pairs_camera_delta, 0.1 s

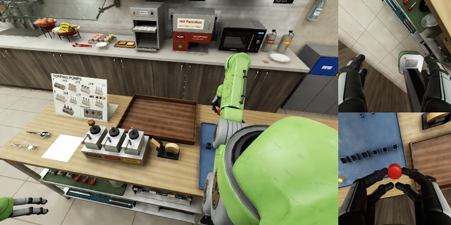R 271 -17 768, 0 71 71, -92 -27 27, 26, tips 18 -21 147, 18 21 147, -18 8 143, -18 -9 143. L -511 368 501, 0 71 71, 82 -40 41, 126, tips 18 74 147, 18 -74 147, -18 -74 147, -18 74 147. Base. Head -35 45. Camera 804, 0 -71 -71

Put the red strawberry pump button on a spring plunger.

R: position x=-67 y=-8 z=+9 rotation rx=-0.3 ry=-5.6 rz=-4.9 grip=-16 thumb thumb_x=+0 thumb_y=+11 thumb_z=-4 index index_x=-1 index_y=-16 index_z=-6 middle middle_x=+0 middle_y=-1 middle_z=+0 ring ring_x=+0 ring_y=+1 ring_z=+0 | L: position x=+0 y=+0 z=+0 rotation rx=+0.1 ry=+0.0 rz=-0.1 | base forward=+0 left=+0 turn_left=+0.0
